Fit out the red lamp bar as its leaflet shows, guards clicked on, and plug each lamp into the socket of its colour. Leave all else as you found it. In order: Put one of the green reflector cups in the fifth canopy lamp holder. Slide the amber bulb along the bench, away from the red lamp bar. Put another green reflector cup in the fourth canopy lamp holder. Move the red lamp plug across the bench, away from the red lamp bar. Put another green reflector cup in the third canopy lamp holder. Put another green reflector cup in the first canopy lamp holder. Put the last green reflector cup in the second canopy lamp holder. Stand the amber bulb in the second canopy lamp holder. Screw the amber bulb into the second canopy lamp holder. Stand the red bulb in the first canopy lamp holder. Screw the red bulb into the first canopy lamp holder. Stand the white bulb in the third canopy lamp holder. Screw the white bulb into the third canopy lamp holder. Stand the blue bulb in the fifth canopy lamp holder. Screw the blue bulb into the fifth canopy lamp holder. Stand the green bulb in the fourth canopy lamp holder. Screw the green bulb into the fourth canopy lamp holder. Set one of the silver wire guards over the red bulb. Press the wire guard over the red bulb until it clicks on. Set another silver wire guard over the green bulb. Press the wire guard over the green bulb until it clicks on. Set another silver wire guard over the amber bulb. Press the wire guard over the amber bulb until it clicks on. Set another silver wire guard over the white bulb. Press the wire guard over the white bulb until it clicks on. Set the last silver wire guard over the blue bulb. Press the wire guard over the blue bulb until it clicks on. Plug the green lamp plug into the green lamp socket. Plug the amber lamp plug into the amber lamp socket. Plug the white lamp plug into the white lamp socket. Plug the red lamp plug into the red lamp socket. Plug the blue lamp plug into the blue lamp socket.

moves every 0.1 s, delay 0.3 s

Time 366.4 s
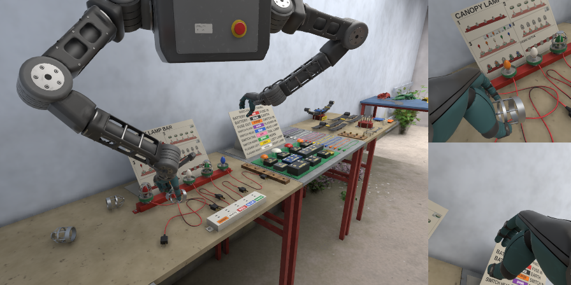C519 R536565562473582551462442572042t515518624i524575626m506575625r490540566e629482514 L459618455520597516563500422030t514484624i515425625m506455563r490457556e403512397

hold
L500497503498502502500
L500494508496504505500
L500489516493507510500
L500486522491509514500
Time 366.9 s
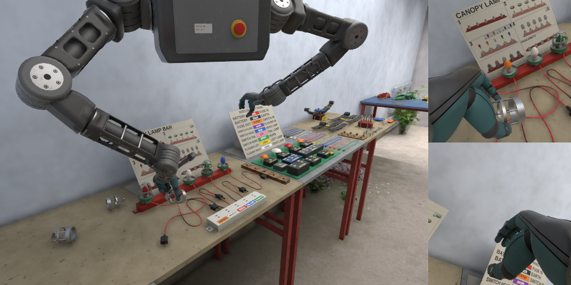C519 R536565561473582551462442572042t515518624i524575626m506575625r490540566e629482514 L459618454520597516563499422030t514484624i515425625m506455563r490457556e403512397

L500482530488512520500
L499482535486515524500
L498484539486517528500
L495487540487517529500
L494491539489517530500
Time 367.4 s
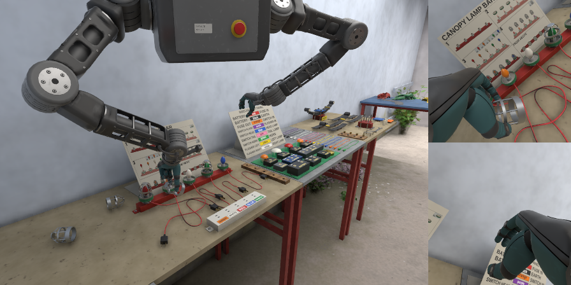C519 R536565561473582551462442572042t515518624i524575626m506575625r490540566e629482514 L458612464498600499551500414030t514484624i515425625m506455563r490457556e406515398

L493495538491517531500
L493500537492517531500
L493502536494516530500t503479496
L492505532496514527500
L493506525498512522500e507516526
